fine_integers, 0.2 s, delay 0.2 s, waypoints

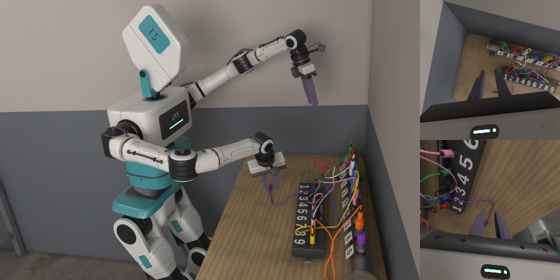R 502 56 887, -4 40 -92, -86 -49 -17, 27. L 605 303 1159, 21 14 -97, 56 -83 0, 27. Base. Camera 942 -1180 1659, -45 81 -39, 89 44 -11
50194,5602,88723,-24286,13616,3376,2657,60492,30263,115921,-29093,-8961,-3723,2656,0,0,0

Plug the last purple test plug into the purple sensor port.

46233,15704,85512,-21929,15502,6138,2658,60408,30285,115903,-29097,-8965,-3727,2656,-21,-1,-1
